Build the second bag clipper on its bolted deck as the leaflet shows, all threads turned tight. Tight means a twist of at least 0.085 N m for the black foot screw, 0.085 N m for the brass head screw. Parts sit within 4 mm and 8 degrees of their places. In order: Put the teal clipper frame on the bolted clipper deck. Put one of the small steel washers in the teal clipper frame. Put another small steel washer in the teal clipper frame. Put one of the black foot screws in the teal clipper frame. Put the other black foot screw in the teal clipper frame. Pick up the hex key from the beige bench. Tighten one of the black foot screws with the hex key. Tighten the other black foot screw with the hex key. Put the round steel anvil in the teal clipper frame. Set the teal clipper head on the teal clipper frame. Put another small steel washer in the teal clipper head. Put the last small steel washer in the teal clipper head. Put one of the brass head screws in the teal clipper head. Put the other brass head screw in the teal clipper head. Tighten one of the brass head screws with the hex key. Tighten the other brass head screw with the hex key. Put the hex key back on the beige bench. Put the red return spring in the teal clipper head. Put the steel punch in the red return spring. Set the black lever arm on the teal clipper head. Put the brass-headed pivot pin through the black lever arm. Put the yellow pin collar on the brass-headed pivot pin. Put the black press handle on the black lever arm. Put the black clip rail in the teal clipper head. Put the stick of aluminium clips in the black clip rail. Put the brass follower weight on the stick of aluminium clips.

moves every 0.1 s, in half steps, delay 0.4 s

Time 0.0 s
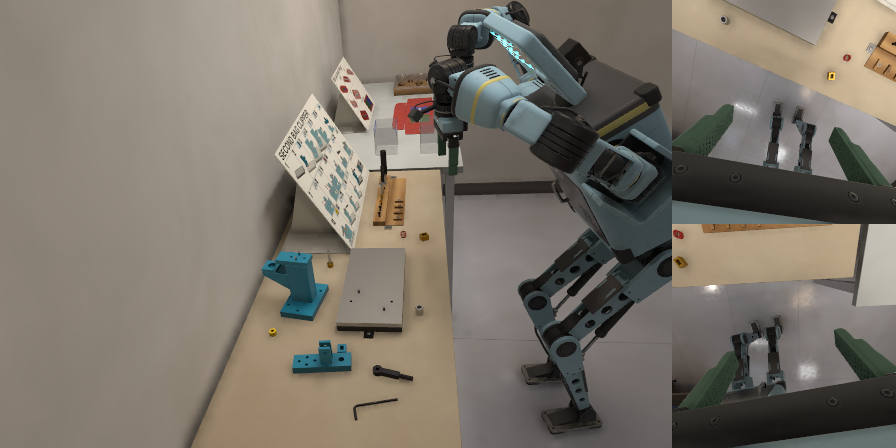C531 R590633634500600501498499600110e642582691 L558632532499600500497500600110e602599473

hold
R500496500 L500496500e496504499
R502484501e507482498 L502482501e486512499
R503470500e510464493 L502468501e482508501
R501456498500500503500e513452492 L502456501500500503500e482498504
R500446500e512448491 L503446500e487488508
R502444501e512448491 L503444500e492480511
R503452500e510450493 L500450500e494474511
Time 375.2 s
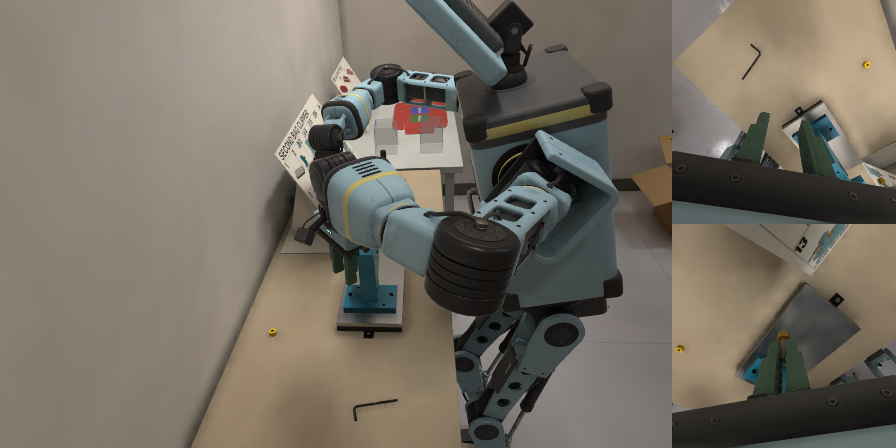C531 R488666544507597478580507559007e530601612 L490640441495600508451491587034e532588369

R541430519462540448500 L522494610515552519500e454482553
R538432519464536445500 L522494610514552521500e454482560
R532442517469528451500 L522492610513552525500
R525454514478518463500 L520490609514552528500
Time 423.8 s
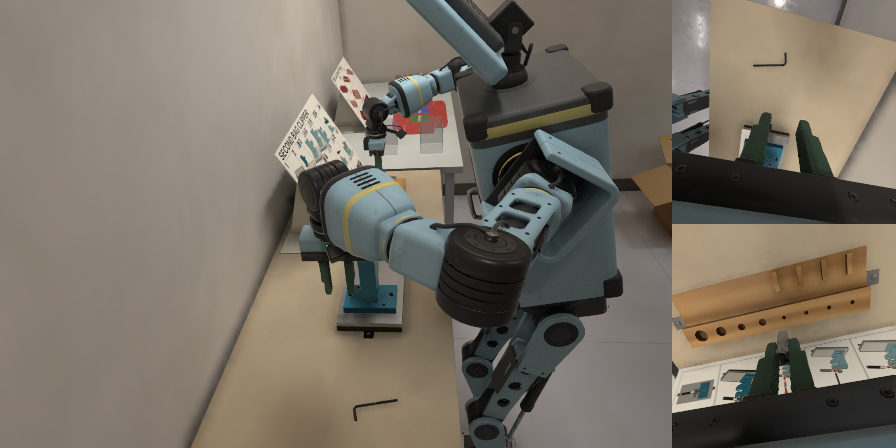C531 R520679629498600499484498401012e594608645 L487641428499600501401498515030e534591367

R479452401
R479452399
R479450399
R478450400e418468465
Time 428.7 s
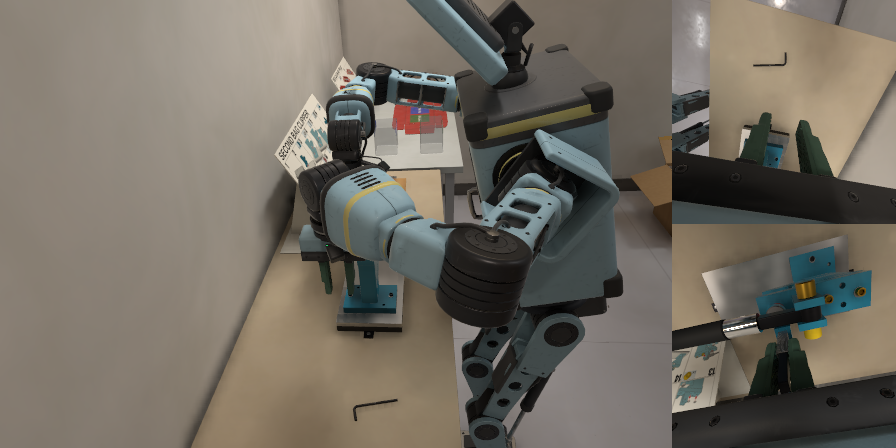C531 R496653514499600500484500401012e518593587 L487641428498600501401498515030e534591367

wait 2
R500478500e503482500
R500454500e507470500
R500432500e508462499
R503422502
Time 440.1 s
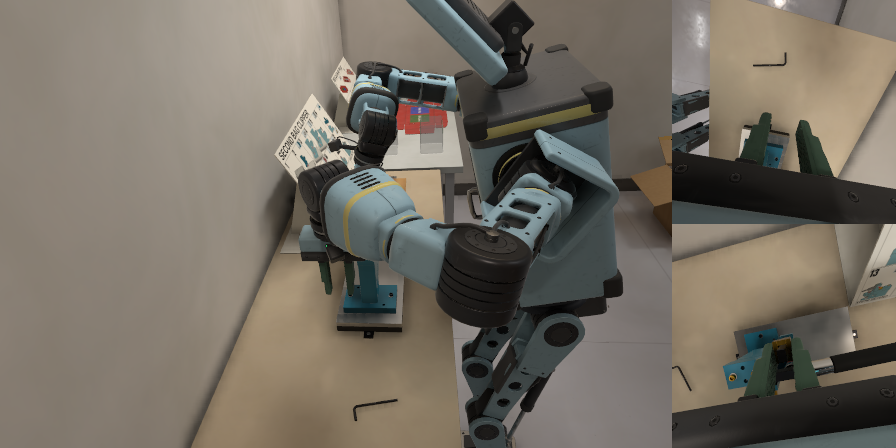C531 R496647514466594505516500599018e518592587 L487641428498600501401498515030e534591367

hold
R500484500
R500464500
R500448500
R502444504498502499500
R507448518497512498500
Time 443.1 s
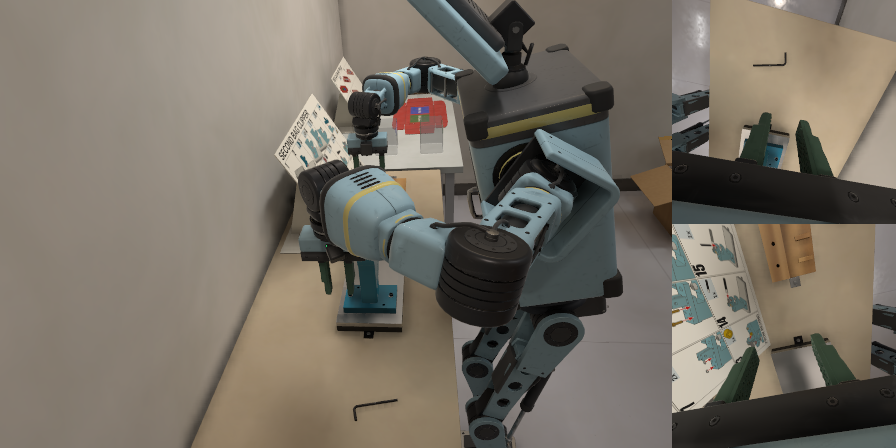C531 R511658579500600499599500484060e562604637 L487641428498600501401498515030e535590367

hold
hold
hold
hold
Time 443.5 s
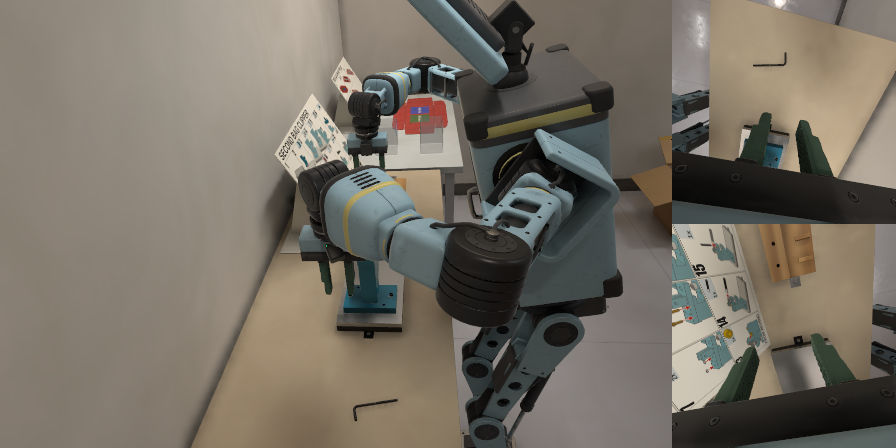C531 R511658579500600499599500484060e562604637 L487641428498600501401498515030e535590367

done
